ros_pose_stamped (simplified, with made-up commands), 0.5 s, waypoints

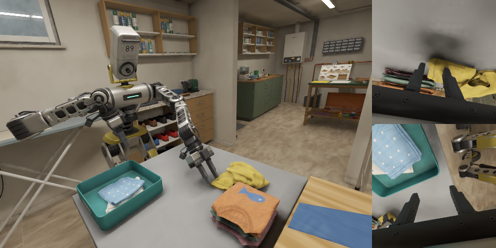R 345 -199 173, 4 25 -97, -98 17 0, 62. L 686 -17 33, 60 1 -80, 3 100 3, 36. Base. Camera 1044 -481 460, -69 66 -31, 71 70 -7
right_pose: {position: {x: 0.3453, y: -0.1989, z: 0.1728}, orientation: {x: -0.637, y: 0.760, z: 0.084, w: 0.099}}
right_gripper: {position: 0.0616}
left_pose: {position: {x: 0.6855, y: -0.0167, z: 0.0329}, orientation: {x: 0.017, y: 0.949, z: 0.011, w: 0.316}}
left_gripper: {position: 0.0358}
base: {forward: 0.0000, left: 0.0000, turn_left: 0.000}

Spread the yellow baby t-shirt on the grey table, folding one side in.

right_pose: {position: {x: 0.3452, y: -0.1990, z: 0.1727}, orientation: {x: -0.637, y: 0.760, z: 0.084, w: 0.099}}
left_pose: {position: {x: 0.6902, y: -0.0201, z: 0.0154}, orientation: {x: 0.018, y: 0.948, z: 0.010, w: 0.316}}
base: {forward: 0.0000, left: 0.0001, turn_left: 0.000}
